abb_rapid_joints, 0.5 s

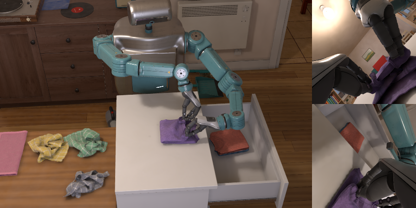R joints 114 -15 -93 65 81 -72 -1, 517 154 262, 32 -40 -86, 28 90 -32, 0, tips 14 38 125, 21 49 125, 6 49 125. L joints 77 33 -51 51 140 -77 -88, 620 154 262, 12 -71 -70, 2 70 -71, 0, tips 15 -37 125, 22 -51 126, 6 -50 126. Torso joints 242. Base. Camera 1986 -29 1600, -76 2 -65, 5 100 -2
T_ROB_R: MoveAbsJ [114.2,-15.2,-93.4,65.0,81.3,-72.2,-0.9], vmax, fine, tool0;
T_ROB_R: g_MoveTo 0.0;
T_ROB_R: Set_thumb [13.9,37.7,124.9];
T_ROB_R: Set_index [21.3,49.5,125.4];
T_ROB_R: Set_middle [6.4,48.6,124.9];
T_ROB_L: MoveAbsJ [77.1,33.1,-51.0,50.7,139.7,-77.3,-87.8], vmax, fine, tool0;
T_ROB_L: g_MoveTo 0.0;
T_ROB_L: Set_thumb [14.7,-37.3,125.4];
T_ROB_L: Set_index [21.6,-51.1,125.9];
T_ROB_L: Set_middle [6.1,-50.4,126.4];
Set_torso [242.0];
Set_base [0.0,0.0,0.0];

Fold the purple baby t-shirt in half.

T_ROB_R: MoveAbsJ [114.1,-14.6,-93.0,65.6,81.1,-71.2,-0.9], vmax, fine, tool0;
T_ROB_R: Set_thumb [17.9,57.7,115.9];
T_ROB_R: Set_index [20.3,39.5,120.4];
T_ROB_R: Set_middle [4.4,48.6,122.9];
T_ROB_L: MoveAbsJ [78.3,34.2,-52.1,52.7,137.8,-76.2,-85.8], vmax, fine, tool0;
T_ROB_L: g_MoveTo 0.3;
T_ROB_L: Set_thumb [17.7,-59.3,115.5];
T_ROB_L: Set_index [19.6,-42.1,120.9];
T_ROB_L: Set_middle [4.1,-48.4,122.4];
